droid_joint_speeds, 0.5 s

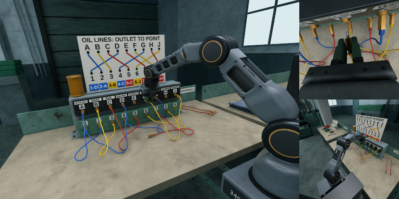R joints 73 38 73 -10 46 24, 221 -601 182, 0 -42 -91, -100 1 0, 15. Torso joints 499. Base. Camera 550 179 452, -38 -88 -30, -91 41 -5

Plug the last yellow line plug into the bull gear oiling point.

[0.00, 0.06, -0.08, -0.01, 0.02, 0.02, 1.00, 0.000, 0.000, 0.000, 0.000]
